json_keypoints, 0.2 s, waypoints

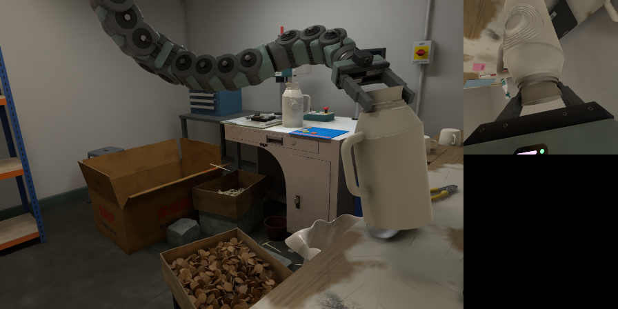R 826 62 1071, 61 -66 -44, 76 64 10, 76. Base. Camera 913 -637 1154, -53 80 -27, 84 54 -5
{"arm": {"points": [753.3, 141.4, 1123.4, 789.9, 31.4, 1066.6, 862.9, 92.6, 1075.7]}, "base": [0.0, 0.0, 0.000]}

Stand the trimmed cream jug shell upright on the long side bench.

{"arm": {"points": [761.0, 117.5, 1122.2, 798.0, 10.4, 1063.6, 865.2, 64.5, 1071.1]}}
